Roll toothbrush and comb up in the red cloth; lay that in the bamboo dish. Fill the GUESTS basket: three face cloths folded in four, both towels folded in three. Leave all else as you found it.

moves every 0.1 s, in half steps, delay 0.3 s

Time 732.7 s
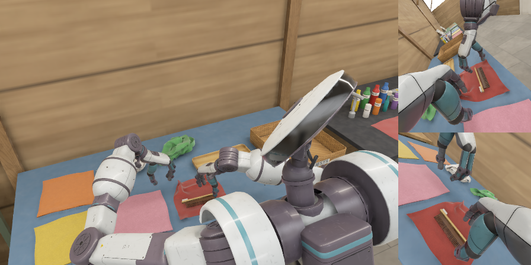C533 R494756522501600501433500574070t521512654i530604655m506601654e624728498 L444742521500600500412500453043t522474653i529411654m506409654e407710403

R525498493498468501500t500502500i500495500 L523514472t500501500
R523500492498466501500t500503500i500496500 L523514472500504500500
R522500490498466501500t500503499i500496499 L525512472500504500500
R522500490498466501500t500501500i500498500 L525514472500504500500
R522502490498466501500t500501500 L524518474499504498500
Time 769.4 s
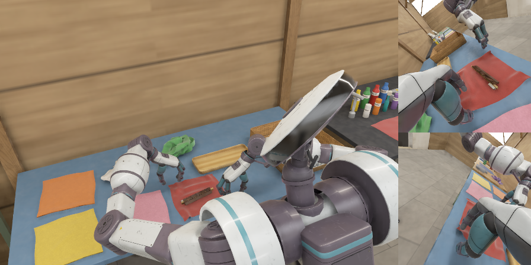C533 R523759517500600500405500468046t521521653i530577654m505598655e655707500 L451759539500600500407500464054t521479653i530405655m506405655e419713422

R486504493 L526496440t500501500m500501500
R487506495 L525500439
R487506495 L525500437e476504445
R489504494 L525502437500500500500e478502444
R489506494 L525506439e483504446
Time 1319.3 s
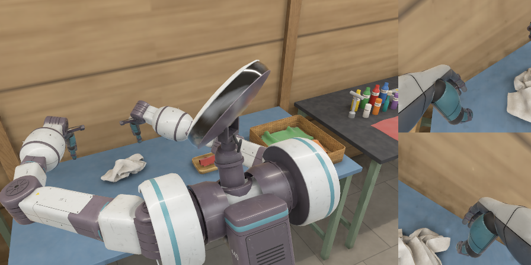C533 R401735602497600508462491592050t521523653i530593655m506593655e516698522 L330730562500600500539500408050t521477653i530407655m505407655e356674424

R506512484494500511500t500506500i500495500m500495500 L516518511492504497500
R511518480490500517500i500495500m500495500 L527524517489504496500
R515520478489500520500t500504500i500495500m500496500 L533524520488506497500
R517522473488500523500m500499500 L536528521486506498500
R515522469486500524500t501509499i500493499m500497499 L533532520485506496500
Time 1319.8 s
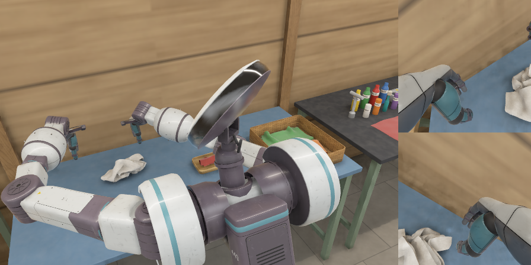C533 R401736600493600506462491592045t521525653i530591655m506591655e519700522 L332731563501600497537497407050t521477653i530407655m505407655e357674426

R515524469486500524500t500501500i500499500m500499500 L534532522485508496500
R514524472487500525500t500503499i500498499m500498499 L536532521485508496500
R513526470487500525500t500496500i500503500m500500501 L537532521485506496500
R516524471486500524500 L536534521486506498500
R515524469486500524500t500498501e544544481 L536532523486508498500
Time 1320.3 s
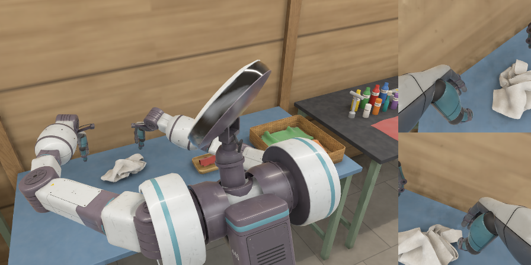C533 R405741593472596496464494593031t522533653i530583654m506586654e532714520 L341739568505599484531483406050t521477653i530407655m505407655e364676439

R515524469486502524500 L536532523485508496500
R513526470487500525500 L535532524485506496500
R513526470487500525500 L534534522486506498500
R514524472488500523500 L533530520486506498500
R511520475489500520500 L530528518488506497500
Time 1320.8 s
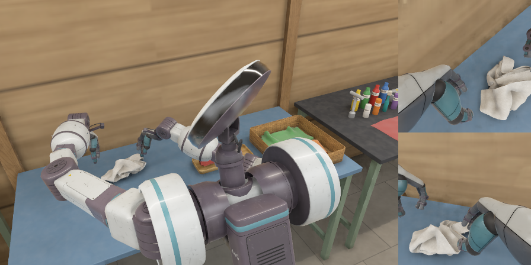C533 R408747584451586485466497594036t521530653i530586654m506586655e544728514 L351748573507595470524469408050t521477653i530407655m505407655e375678454

R509516481491500515500 L524520514490504498500
R505512487494500511500 L517516508494504501500
R503506492496500506500 L507508506
L501504502498500501500
hold
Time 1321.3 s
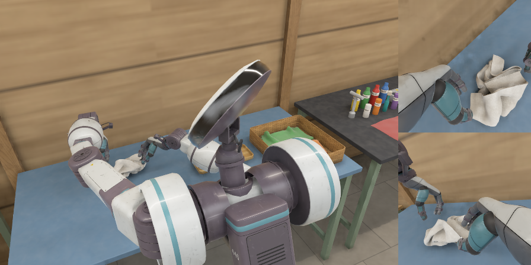C533 R410752577436573477466499594036t522530653i530586654m506586655e552738506 L360755578509590458518457411050t521477653i530407655m505407655e391679470

L500500500500500500500
Lt500501500i500499500m500499500
R498500501 L500500500504500500500t500503500i500497500m500497500
R498502501 L501500497510500502500
L499504494512500503500e445508450
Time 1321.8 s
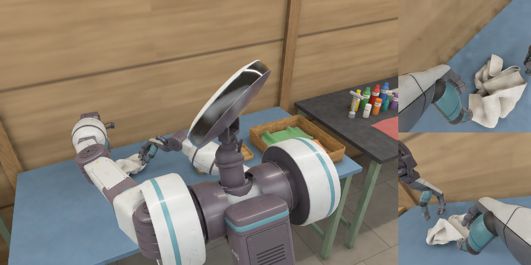C533 R411753576434571476466500594036t522530653i530586654m506586655e553740505 L361756578508590457517456412050t521477653i530407655m505407655e394679473

R496504500 L501504493514500502500
R496504502 L503504497518500501500
R496508502 L503508497518500501500
R496510500 L502510495519500503500
R493510499 L504512494519500503500
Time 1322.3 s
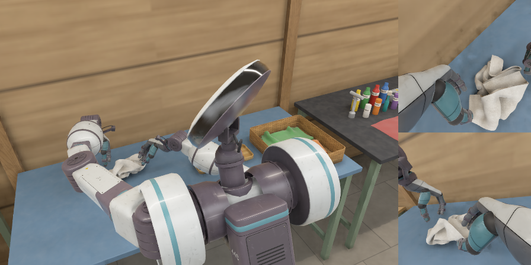C533 R410753576434571476466500594036t522530653i530586654m506586655e552739505 L361757578506593464518464408056t521480653i530404655m505404655e384681463

R490512498 L504518494518500501500
R487514495 L504524494518500501500
R484520494 L504528494513500501500
R484524494 L502532495509500500500e489514481
R486522493 L502530499
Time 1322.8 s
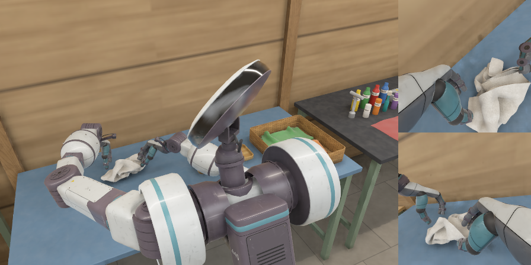C533 R408756576434571476466500594036t522530653i530586654m506586655e551740505 L362761578503598481518481404056t521480653i530404655m505404655e374686450

R487518495 L499528498
R489514496 L502520499
R492512497 L499516498
L500508500
hold
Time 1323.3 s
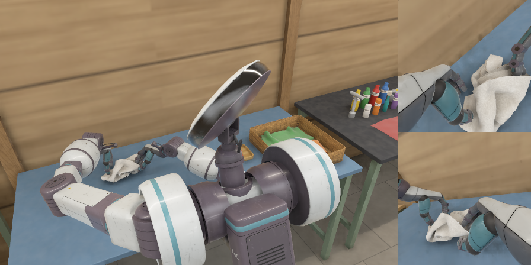C533 R404761574434571476466500594036t522530653i530586654m506586655e547741503 L362768577502599488518488402056t521480653i530404655m505404655e372690446

hold
hold
hold
Lt501501500
hold
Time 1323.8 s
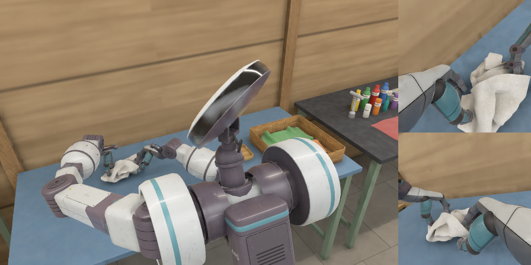C533 R403763574434571476466500594036t522530653i530586654m506586655e546742502 L362770577503599488518488402056t521480653i530404655m505404655e372691446

Rt500502500m500498500
R498500501t500505500i500497501m500494500
Rt500506500
R496500502t500505500i500496500m500494499
R495500502t500504500i500494500m500494500
R493500505t500504500i500493500m500494500
R493500505t500504500m500495500
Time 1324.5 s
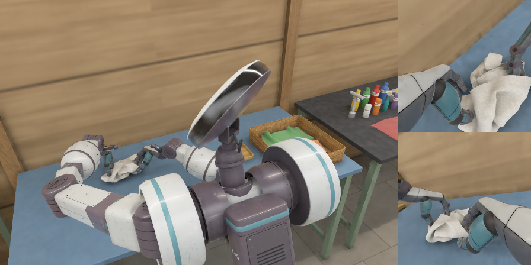C533 R403763574434571476466500594028t522534653i530584655m506581655e546742502 L362770577503599488518488402056t522481653i530404655m505404655e372691446

Rt500504500i500493500m500494500
R496498502t499504500i500493500m500494500
Rt499505500i500493500m500494500
Rt500505500i500493500m500494500
Rt500505500i500493500m500494500
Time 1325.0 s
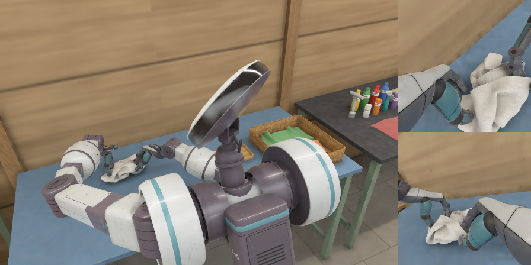C533 R402763575434571476466500594014t522540653i530576655m506573655e544741503 L362770577503599488518488402056t522481653i530404655m505404655e372691446

Rt500505500i500493499m500494499 Lt500500499
Rt500506499i500493498m500495499
Rt500505498m500498498 Lt500499500
Rt502519494i499486495m500493497
Rt504531488i498479491m501490494 Lt500500501
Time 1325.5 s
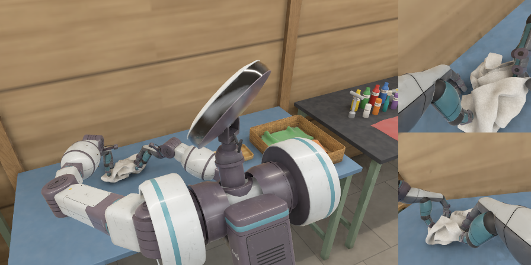C533 R401763575434571476466500594001t521545654i530566656m506565655e544741503 L362770577503599488518488402057t522481653i530404655m505404655e372691446

Rt505537484i498475488m501487493
Ri496477489
Ri492482491
Ri496479490 L500502500503500501500
Rm503489495 L499504498505500502500
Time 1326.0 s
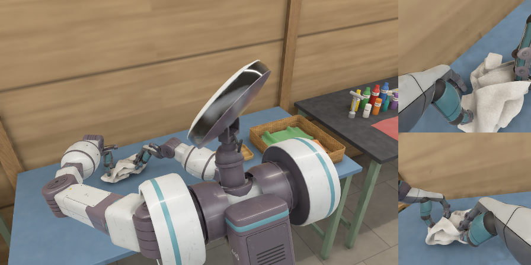C533 R401763575434571476466500594000t520549653i534560654m505563654e544741503 L362770577503599488518488402056t522480653i530404655m505404655e372691446

L499504498507498501500
Rt507533485i498478489 L499506498510498502500
L501506497508500503500
Lt499499499
Rm501488494 L500504500502500499500
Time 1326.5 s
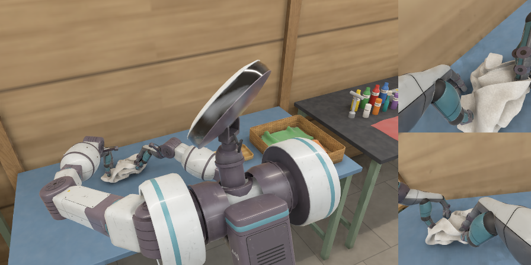C533 R401763575434571476466500594000t518549653i530561654m506562654e544741503 L362771577501600492519492402057t522481654i530404655m505404655e371692444

hold
hold
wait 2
L500506500t500499501
hold
L500506500
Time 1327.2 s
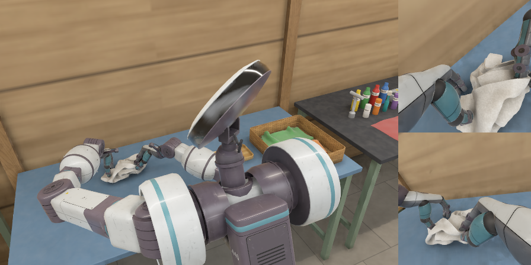C533 R401763575434571476466500594000t519549653i531561654m506563654e544741503 L362771577501600495519495402056t521481653i530404655m505404655e370693442

hold
L499508498
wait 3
L498510501496500500500
L499510503493500499500
Lt500501500
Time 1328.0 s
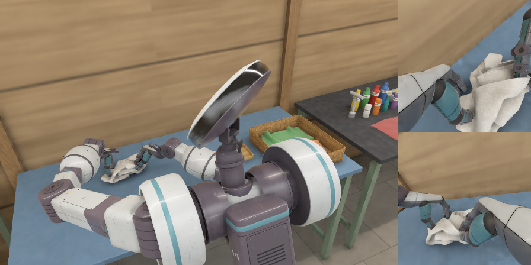C533 R401763575434571476466500594000t519549653i531561654m506563654e544741503 L362772577501600495519495402056t521480653i530404655m505404655e370693442

L500508500498500501500
hold
hold
L499508498t500497500i500503500m500504500
L501508493t500495500i500505500m500505500
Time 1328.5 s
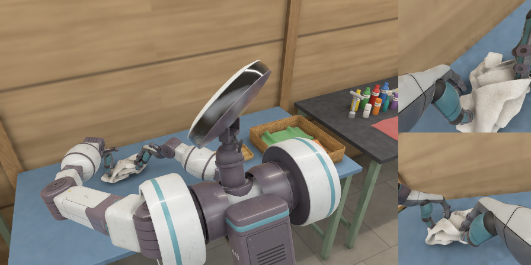C533 R401763575434571476466500594000t519549653i531561654m506563654e544741503 L362772577502600491519491402056t521480653i530404655m505404655e372693444

L501506488i500505500m500505500
L501506487t501496500i500505500m500505500
L501508488t500496500i500505500m500505500
L501510488t500497500i500505500m500505500
L501508488t500498500i500505500m500506500
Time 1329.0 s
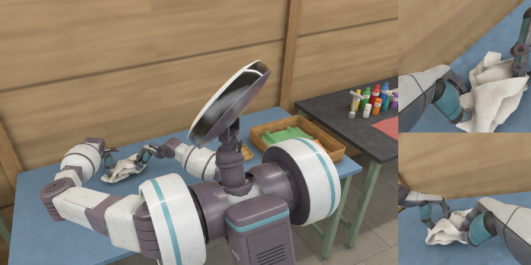C533 R401763575434571476466500594000t519549653i531561654m506563654e544741503 L363772575501600491519491402046t521475653i530409655m505409655e371692443

L501508488t500498501i500505500m500505500
L501510488t500499501i500505500m500506500
L501508488t500499501i500505500m500506500
L501510488t500498501i500505500m500506500
Lt500498501i500505500m500506500
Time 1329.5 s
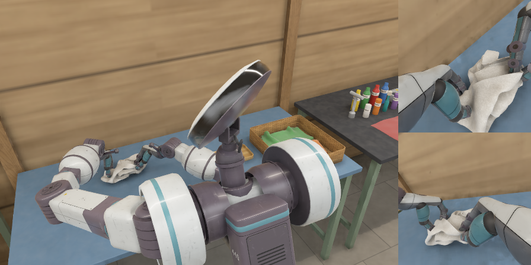C533 R401763575434571476466500594000t519549653i531561654m506563654e544741503 L363772573501600491519491402030t521467653i530417655m506417655e369693440

L499508498t500498501i500505500m500506500
Lt500497500i500505500m500506500
Lt500496500i500505500m500506500
Lt500495500i500506500m500506500
Lt500499500i500506500m500506500
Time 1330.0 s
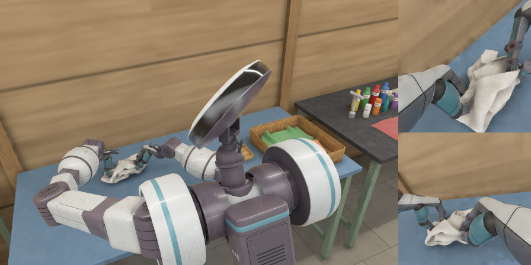C533 R401763575434571476466500594000t519549653i531561654m506563654e544741503 L364772571501600491519491402016t521462653i530424655m506426655e368693438

Li500506500m500506500
Li500506499m500506499
Li500507499m500505499
Li500506499
Li500506500
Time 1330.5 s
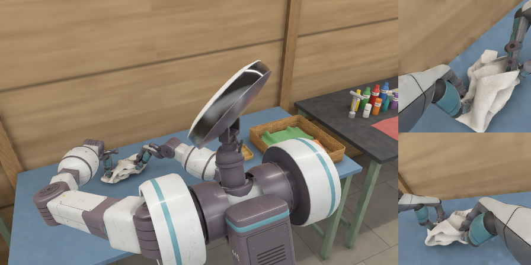C533 R401763575434571476466500594000t519549653i531561654m506563654e544741503 L364772571502600491519491402007t521461654i530432655m505435655e368693438

Lt501487497i500507497m501503498
Lt503474492i499515493m501508496
Lt504462485i498522489m501512494
hold
Lm502509495
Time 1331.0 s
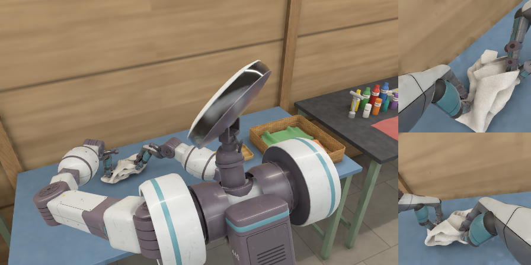C533 R401763575434571476466500594000t519549653i531561654m506563654e544741503 L364772571502600491519491402001t521461654i530439654m506440654e368693438

hold
hold
hold
R499496503 L499498498
R499488503e506492508 L499482498
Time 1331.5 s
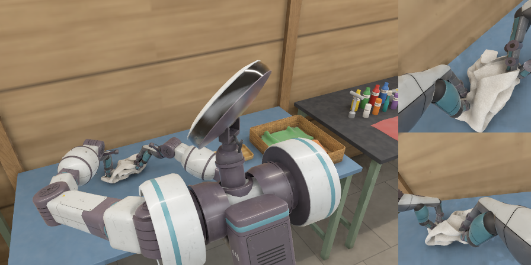C533 R401763575434571476466500594000t519549653i531561654m506563654e544741503 L363772571501600491519491402000t521457653i531438655m508441654e368693438

R500478500 L499468498
R502472499 L498454496
R502468499 L500448496
R500464500 L499446494
R500464500501500497500 L499446492503498497500
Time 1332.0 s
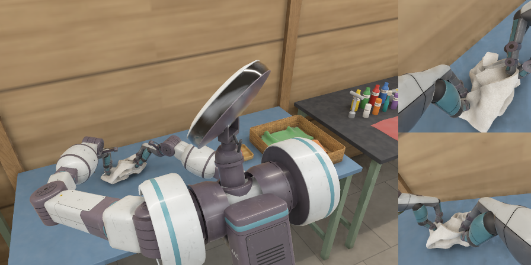C533 R401759575433571476466500594000t519549653i531561654m506563654e545740504 L363767571501600491519491402000t522457653i531438655m508441654e367691437

R503464501505500496500 L497448488506496493500e481476476
R504458500506498493500 L500450485507494490500
R505456498507498490500 L500448480509492490500
R507460497506500489500 L501454478511490486500
R508462499508500488500 L501458478513490485500
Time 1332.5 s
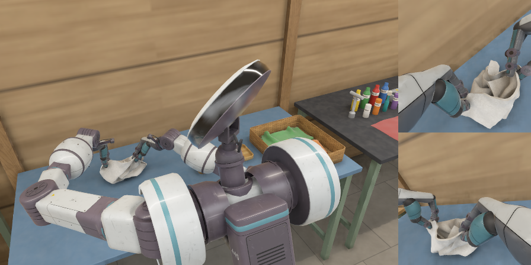C533 R402749575435573478466499594000t519549653i531561654m506563654e545737506 L363752569504600494521493402000t522457653i531437655m508441654e363685432

R506462499508500488500 L499462478513490485500
R506466499508500488500 L502466479511488486500
R506470499508500488500 L502470479511488486500
R508468499508500488500e501474522 L500470480513490485500
R508472499508498488500 L501476482511490486500
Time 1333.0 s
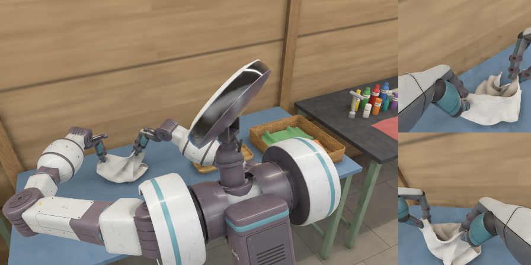C533 R404738575443580483466496594000t519549653i531561654m506563654e545732511 L364740563516598507530501405000t522456653i531437655m508440654e357683420

R506476499506498489500 L502480484510492487500
R504482500505500491500 L501484487509494490500
R503486501504500494500 L500490491506496493500
L502496495503498497500
R500498500
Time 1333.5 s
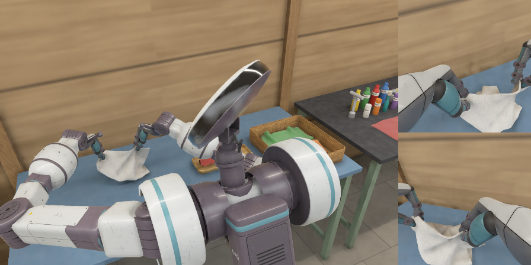C533 R407731575452587488465493593000t519549653i531561654m506563654e544726515 L365733559526595519540507408000t521456653i531437655m508440654e353683410

hold
hold
hold
hold
hold
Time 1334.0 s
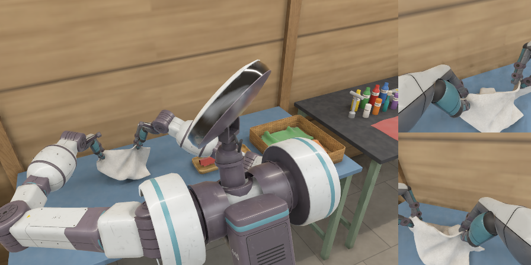C533 R407730575453588489465492593000t519549653i531561654m506563654e544724516 L365732558528594521541508409000t521456653i531437655m508440654e353684407

hold
hold
hold
hold
R501486497502502499500 L501484497503498501500e496488495
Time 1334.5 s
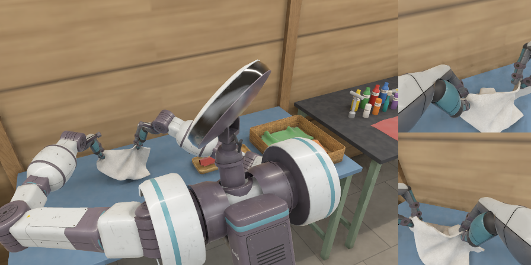C533 R407730575453588489465492593000t519549653i531561654m506563654e544724516 L365732558528594521541508409000t521456653i531437655m508440654e353684407

R503468497505502498500 L502468495504498500500
R507452495508502499500 L503452492506498499500
R508446492508502499500 L507446490506498499500
R508440494507504497500 L507438490507498501500
R510436493507504497500e499474518 L511436491507498501500
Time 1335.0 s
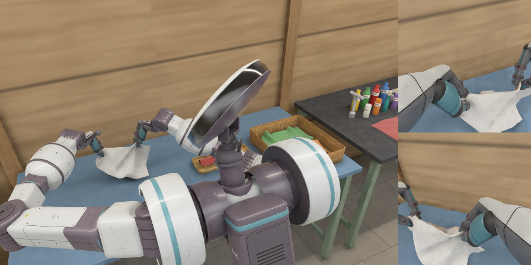C533 R407725575454588492466490593000t519549653i531561654m506563654e543723517 L365727558528593523542510410000t521456653i531437655m508440654e352682406

R512438493509502496500e504474518 L513436490507496501500
R514438492510502498500e503474516 L512436488507496501500
R518436490508504499500e502474514 L512434488507498501500
R519438489507504497500e502476514 L517436488507498501500
R520438491508502499500e503476516 L517438488507498501500
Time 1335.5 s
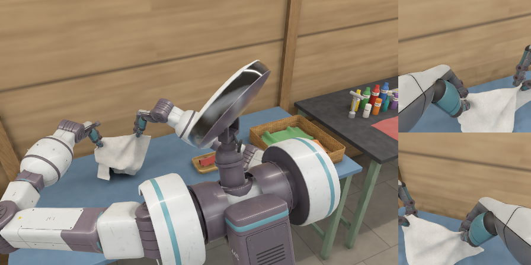C533 R410709573455590501468483593000t519549653i531561654m506563654e544718521 L368710556526592531545517412000t522456653i531437655m508440654e350678401

R520440491508502499500e505476515 L516438486507498501500
R522438490508504499500e505474515 L520438487507498501500
R523436488508502499500e506472513 L522436486505496502500e496478491
R527442488506502499500e508474514 L524442485505496502500e497478493
R530440489506502499500 L527440486505498502500
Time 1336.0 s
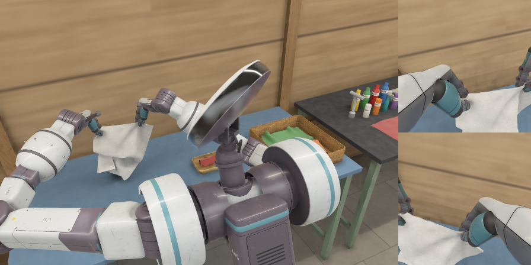C533 R416692571456589510471476593000t519549653i531561654m506563654e545712525 L372693552524590538546524415000t522456653i531438655m508440654e349673397

R532446488506502499500 L531444486505498502500
R533444490506504499500 L532444488506498504500
R535446489506504499500 L536446487505498502500
R538446488506502499500 L537446486505498502500
R540448487505502498500 L540448487505498502500
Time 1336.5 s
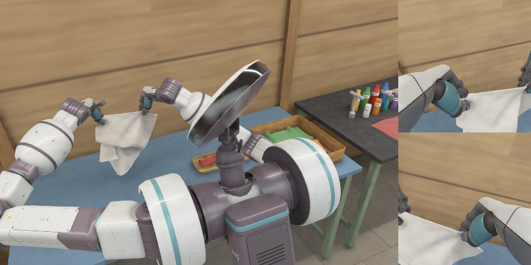C533 R424675568457588517474470592000t519549653i531561654m506563654e548705528 L379676549520588543548529418000t522456653i531438655m508440654e348668396

R543450488505502498500e524472514 L542450486505498502500e499482507
R543452488506502499500e527472512 L543452488505498502500
R545452487506502499500 L545454487505498502500
R547452488506502499500 L546454486505498502500
R546456486504500500500 L546456486503498503500
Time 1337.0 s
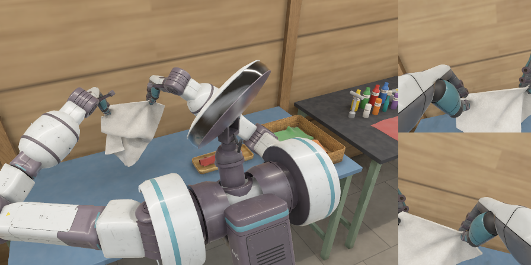C533 R435661564457587523476464590000t519549653i531561654m506563654e552699531 L390662545517586548549535420000t522456653i531438655m508440654e348665397

R546458486504500500500 L549456487503498503500
R550458489504502500500 L549458487504500500500
R551458486504502500500 L551460486504500500500
R551460486504502500500 L551460486503498503500
R546464486e530478509 L549464487503498503500e507478530
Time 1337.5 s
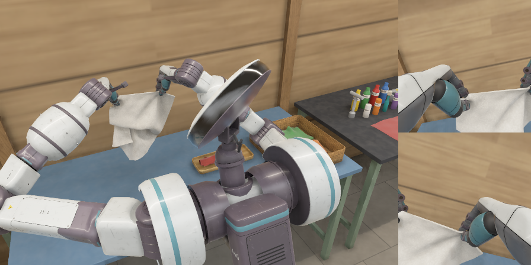C533 R448649561457586529477459588000t519549653i531561654m506563654e559694534 L403650542514584553550540423000t522456653i531438655m508440654e349661402

R543470488502500499500 L543472490
R534476492504500498500 L534478492503500501500
R522484495 L524484494
R512492497 L512492497
hold
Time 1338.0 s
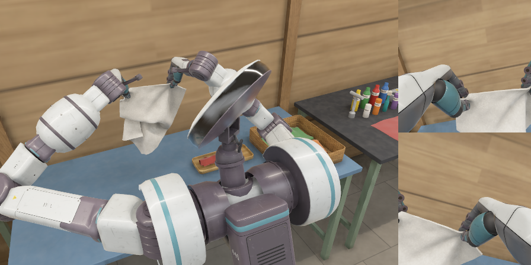C533 R461639557457584532479456587000t519549653i531561654m506563654e567689535 L416640539513582556551543425000t522456653i531438655m508440654e350657410

hold
hold
hold
R500500500501500502500
hold
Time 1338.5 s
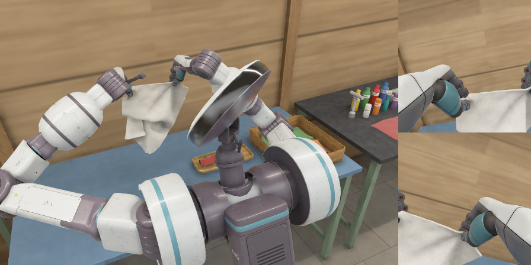C533 R463637557457584533478456587000t519549653i531561654m506563654e568688536 L418638538512582556550544425000t522456653i531438655m508440654e351656412

hold
hold
hold
hold
hold
